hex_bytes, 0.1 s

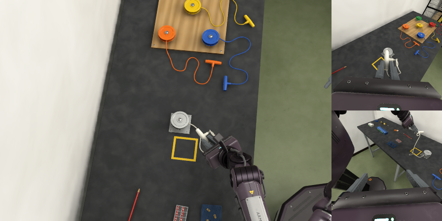R 499 1538 717, -54 63 -56, -73 -2 68, 110. L 62 1621 603, -43 64 63, 82 0 57, 13. Camera 1854, -4 91 40, 100 5 0

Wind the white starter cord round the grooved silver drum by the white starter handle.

80380280480080080000089C73076E800800800FFE
